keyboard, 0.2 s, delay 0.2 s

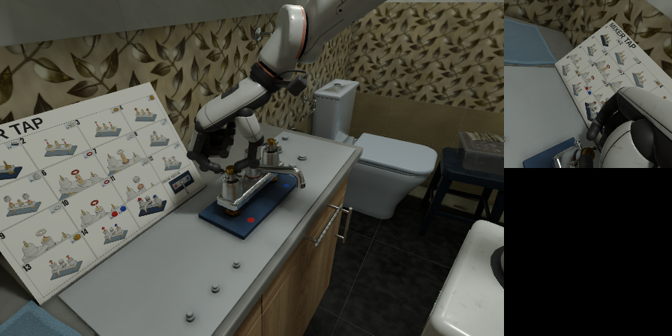R -58 320 516, -1 100 0, -100 -1 -3, 12, tips 22 41 155, 25 88 157, 9 61 105, -14 57 93, -30 55 84. Base. Camera 453, -1 52 86, 100 2 0

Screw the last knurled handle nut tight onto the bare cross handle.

> d8 w12 x5 thumb -1 -1 0 B 0 0 0.1
